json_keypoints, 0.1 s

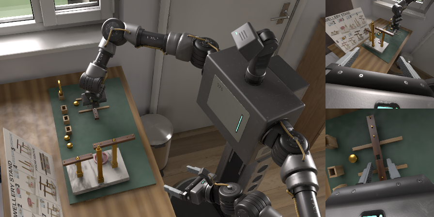R 450 -543 41, -9 -41 -91, -98 20 1, 40. L 416 141 356, 33 -83 -46, -94 -30 -13, 110. Base. Camera 885 645 1503, -38 -53 -76, -87 49 9
{"right": {"points": [460.5, -493.2, 149.9, 479.3, -548.5, 40.9, 420.7, -536.9, 41.2]}, "left": {"points": [377.0, 239.7, 411.1, 354.7, 120.9, 347.7, 477.5, 160.2, 364.2]}, "base": [0.0, 0.0, 0.000]}

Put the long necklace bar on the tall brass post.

{"right": {"points": [460.3, -494.0, 147.2, 479.5, -549.2, 38.3, 420.9, -537.6, 38.4]}, "left": {"points": [376.4, 239.8, 411.9, 354.2, 121.0, 348.5, 477.0, 160.3, 365.1]}}
